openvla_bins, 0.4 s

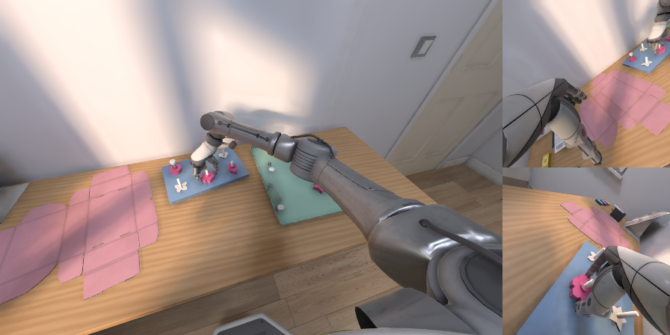R -183 34 763, 3 71 70, -87 37 -34, 32, tips 13 14 134, 17 77 136, 7 48 67, -11 47 60. L -565 118 264, 0 71 70, 26 68 -69, 104, tips 9 10 133, 25 -112 135, 7 -113 135, -11 -113 131. Base. Head -15 44. Camera 596, 0 -71 -70

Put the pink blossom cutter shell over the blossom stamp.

128 124 124 128 128 128 109 127 123 128 128 139 128 128 127 133 128 127 132 128 128 128 128 128 128 255 128 128 128 128 128 128 128 128 128 128 128 128 128 128 128 128 128
